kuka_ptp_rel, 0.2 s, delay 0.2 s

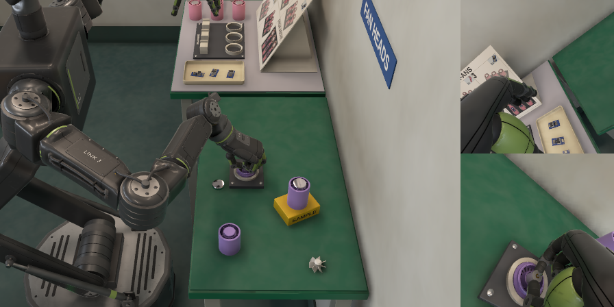R joints 76 38 -86 110 -138 80 -102, 514 -122 25, 0 -1 -100, 100 -6 0, 4, tips 19 32 108, 18 57 110, 6 45 63, -10 44 55, -22 42 51. L joints 106 71 -66 128 87 -98 56, 382 269 272, 0 0 -100, -100 0 0, 96, tips 15 12 123, 21 -106 124, 4 -106 125, -13 -107 122, -28 -104 102. Torso joints 330. Camera 446 -1043 952, 2 73 -69, 100 -3 0

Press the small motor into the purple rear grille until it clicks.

R: PTP_REL {A1 -0.83, A2 -0.22, A3 -0.51, A4 -0.72, A5 -0.96, A6 -0.88, A7 0.22}
R: GRIP(0.0)
R: SET_thumb({thumb_x 0.1, thumb_y 2.1, thumb_z -1.4})
R: SET_index({index_x 1.0, index_y -3.6, index_z -3.5})
L: PTP_REL {A1 -0.07, A2 -0.11, A3 -0.07, A4 -0.16, A5 -0.10, A6 0.04, A7 -0.07}
